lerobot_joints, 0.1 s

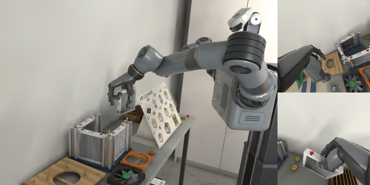R joints 38 109 -52 126 58 -48 94, 554 -401 261, 15 21 -97, 81 -59 0, 16, tips 17 27 124, 25 59 125, 6 60 124, -14 59 122. L joints 123 78 -113 128 77 -51 69, 559 119 354, 0 -1 -100, -98 20 0, 31, tips 17 -13 124, 26 -79 125, 6 -43 74, -13 -40 67. Torso joints 746. Base. Camera 502 1084 697, -1 -96 -29, -100 0 6
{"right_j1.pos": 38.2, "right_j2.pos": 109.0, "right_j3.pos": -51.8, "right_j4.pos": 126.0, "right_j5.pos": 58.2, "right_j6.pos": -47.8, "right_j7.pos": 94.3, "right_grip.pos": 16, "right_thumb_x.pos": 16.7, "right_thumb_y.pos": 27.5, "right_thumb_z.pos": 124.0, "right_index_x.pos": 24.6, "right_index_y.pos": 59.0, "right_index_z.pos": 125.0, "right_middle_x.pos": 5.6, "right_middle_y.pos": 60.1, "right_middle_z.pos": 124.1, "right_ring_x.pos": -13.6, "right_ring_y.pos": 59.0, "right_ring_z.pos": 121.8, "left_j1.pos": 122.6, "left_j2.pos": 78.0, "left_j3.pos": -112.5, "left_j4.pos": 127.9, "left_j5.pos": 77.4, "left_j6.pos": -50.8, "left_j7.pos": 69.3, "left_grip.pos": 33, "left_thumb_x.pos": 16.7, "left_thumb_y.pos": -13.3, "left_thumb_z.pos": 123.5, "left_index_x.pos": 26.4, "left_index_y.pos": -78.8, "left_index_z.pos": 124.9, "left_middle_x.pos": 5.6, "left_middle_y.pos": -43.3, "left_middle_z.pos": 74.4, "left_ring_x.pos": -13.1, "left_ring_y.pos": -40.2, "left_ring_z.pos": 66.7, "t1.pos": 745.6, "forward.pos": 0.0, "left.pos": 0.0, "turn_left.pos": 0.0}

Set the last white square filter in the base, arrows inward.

{"right_j1.pos": 39.4, "right_j2.pos": 107.2, "right_j3.pos": -50.7, "right_j4.pos": 125.6, "right_j5.pos": 62.5, "right_j6.pos": -45.0, "right_j7.pos": 84.0, "right_grip.pos": 1, "right_thumb_x.pos": 17.8, "right_thumb_y.pos": 41.7, "right_thumb_z.pos": 119.9, "right_index_x.pos": 23.7, "right_index_y.pos": 51.0, "right_index_z.pos": 122.3, "right_middle_x.pos": 5.6, "right_middle_y.pos": 58.7, "right_middle_z.pos": 123.6, "right_ring_x.pos": -13.6, "right_ring_y.pos": 56.2, "right_ring_z.pos": 120.8, "left_j1.pos": 122.6, "left_j2.pos": 78.0, "left_j3.pos": -112.5, "left_j4.pos": 127.9, "left_j5.pos": 77.4, "left_j6.pos": -50.8, "left_j7.pos": 69.3, "left_grip.pos": 33, "left_thumb_x.pos": 16.3, "left_thumb_y.pos": -13.4, "left_thumb_z.pos": 123.5, "left_index_x.pos": 26.4, "left_index_y.pos": -79.2, "left_index_z.pos": 124.9, "left_middle_x.pos": 5.6, "left_middle_y.pos": -43.7, "left_middle_z.pos": 74.2, "left_ring_x.pos": -13.3, "left_ring_y.pos": -40.2, "left_ring_z.pos": 66.8, "t1.pos": 745.6, "forward.pos": 0.0, "left.pos": 0.0, "turn_left.pos": 0.0}
